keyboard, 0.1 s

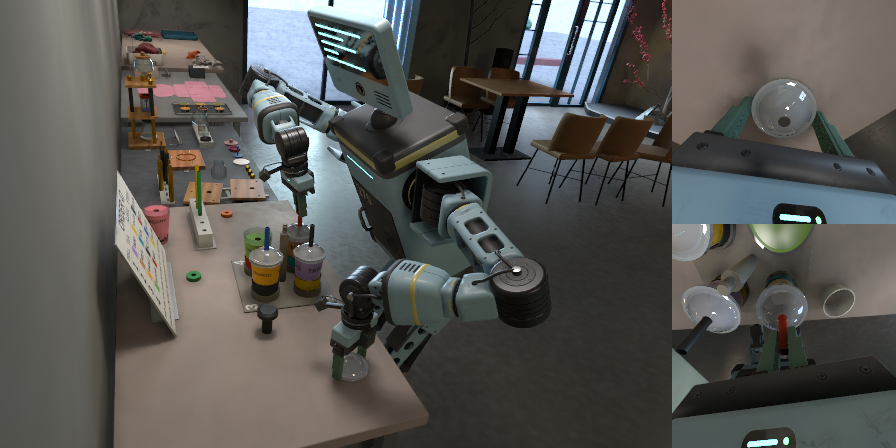R -37 593 1217, 18 98 11, -51 0 86, 12. L 110 770 825, 1 100 1, 61 -1 79, 84. Base. Camera 784, 5 46 89, 99 -10 0

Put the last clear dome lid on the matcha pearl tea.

R> f2 z12 L> x4
